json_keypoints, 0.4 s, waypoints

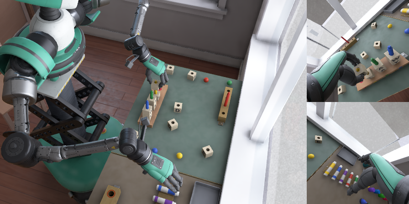R 602 -358 193, 0 -1 -100, 100 0 0, 96, tips 15 -12 123, 21 106 124, 4 106 125, -13 107 122, -28 104 102. L 436 103 126, 1 2 -100, -100 3 -1, 29, tips 16 -24 125, 24 -68 125, 7 -68 126, -10 -43 56, -22 -42 51. Base. Camera 708 -805 1157, -19 60 -78, 95 31 1
{"right": {"points": [602.1, -357.3, 312.8, 543.8, -358.1, 193.0, 659.8, -357.6, 192.7], "thumb": [15.0, -12.0, 123.1], "index": [21.1, 105.7, 124.2], "middle": [4.0, 106.3, 125.3], "ring": [-12.5, 106.7, 121.6], "little": [-28.1, 104.4, 102.2]}, "left": {"points": [435.3, 100.6, 246.2, 411.7, 103.3, 126.1, 460.8, 101.8, 126.4], "thumb": [15.6, -23.8, 124.5], "index": [24.1, -68.4, 125.4], "middle": [6.7, -67.5, 125.5], "ring": [-10.0, -43.2, 55.9], "little": [-21.8, -41.5, 51.1]}, "base": [0.0, 0.0, 0.000]}

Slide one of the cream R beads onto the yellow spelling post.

{"right": {"points": [601.8, -357.8, 312.3, 543.7, -357.8, 192.4, 659.7, -357.9, 192.3], "thumb": [14.9, -12.0, 123.1]}, "left": {"points": [435.1, 100.8, 208.8, 418.8, 103.1, 88.7, 453.7, 102.1, 89.0], "thumb": [16.0, -37.8, 121.5], "index": [22.8, -62.8, 124.3], "middle": [6.2, -57.8, 121.8], "ring": [-10.1, -43.4, 55.7], "little": [-21.4, -41.5, 51.1]}, "base": [-0.3, -0.5, -0.001]}
